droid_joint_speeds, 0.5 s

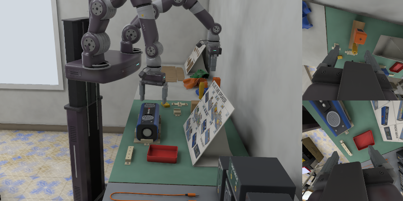R joints 1 16 28 121 1 16 -91, 349 -190 244, -1 0 -100, 100 0 -1, 94. L joints 24 42 8 84 0 46 -3, 495 378 284, 0 0 -100, 34 -94 0, 80. Torso joints 853. Base. Camera 822 -1413 697, -35 88 -33, 93 37 1

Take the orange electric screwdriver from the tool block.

[0.00, 0.00, 0.00, 0.00, 0.00, 0.00, 0.00, 0.00, 0.00, 0.00, 0.00, 0.00, 0.00, 0.00, 0.00, 0.15, 0.000, 0.068, 0.013, -0.058]
